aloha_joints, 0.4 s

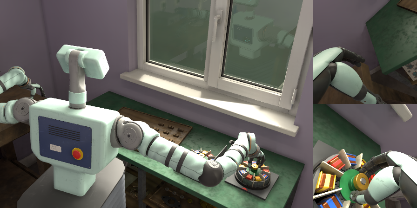R joints -19 75 27 88 77 -64 49, 372 -685 840, -2 0 -100, 77 -64 -1, 36, tips 13 15 104, 20 64 106, 5 64 105. L joints -33 75 55 128 104 -82 43, 356 457 970, 0 0 -100, -100 0 0, 81, tips 13 10 103, 18 -89 104, 3 -90 105. Torso joints 191. Base. Camera -833 -640 1782, 82 29 -49, 34 -94 1
[-0.573, 1.309, 0.959, 2.235, 1.812, -1.432, 0.753, 1.00, 0.013, 0.010, 0.103, 0.018, -0.089, 0.104, 0.003, -0.090, 0.105, -0.332, 1.301, 0.464, 1.530, 1.347, -1.115, 0.853, 0.45, 0.013, 0.015, 0.104, 0.020, 0.064, 0.106, 0.005, 0.064, 0.105, 0.191, 0.000, 0.000, 0.000]

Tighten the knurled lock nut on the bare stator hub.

[-0.572, 1.311, 0.956, 2.233, 1.811, -1.431, 0.754, 1.00, 0.013, 0.010, 0.103, 0.018, -0.089, 0.104, 0.003, -0.090, 0.105, -0.073, 1.240, 0.495, 1.109, 2.074, -1.400, -0.495, 0.34, 0.013, 0.020, 0.104, 0.020, 0.058, 0.106, 0.005, 0.059, 0.105, 0.191, 0.000, 0.000, 0.000]
